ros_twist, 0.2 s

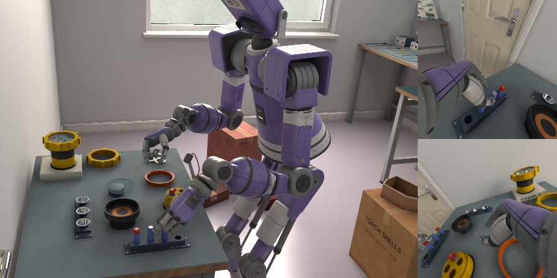R 421 -43 109, 30 76 -57, 93 -37 0, 15, tips 15 25 124, 16 68 125, 6 43 74, -10 40 66. L 521 272 79, 55 -38 -74, -56 -83 0, 15, tips 15 -26 124, 15 -69 126, 7 -43 74, -10 -40 66. Base. Camera 880 1245 794, -42 -82 -40, -90 43 6

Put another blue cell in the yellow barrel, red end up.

right_twist: {linear: {x: 0.000, y: 0.000, z: 0.000}, angular: {x: 0.00, y: 0.00, z: 0.00}}
right_gripper: {position: 0.015}
right_thumb: {thumb_x: 0.000, thumb_y: 0.000, thumb_z: 0.000}
right_index: {index_x: 0.000, index_y: 0.000, index_z: 0.000}
right_middle: {middle_x: 0.000, middle_y: 0.000, middle_z: 0.000}
right_ring: {ring_x: 0.000, ring_y: 0.000, ring_z: 0.000}
left_twist: {linear: {x: 0.039, y: -0.027, z: -0.053}, angular: {x: 0.00, y: 0.00, z: 0.00}}
left_gripper: {position: 0.015}
left_thumb: {thumb_x: 0.000, thumb_y: -0.005, thumb_z: 0.000}
left_index: {index_x: 0.000, index_y: 0.009, index_z: 0.004}
left_middle: {middle_x: 0.000, middle_y: 0.000, middle_z: 0.000}
left_ring: {ring_x: 0.000, ring_y: 0.000, ring_z: 0.000}
cmd_vel: {linear: {x: 0.000, y: 0.000}, angular: {z: 0.00}}
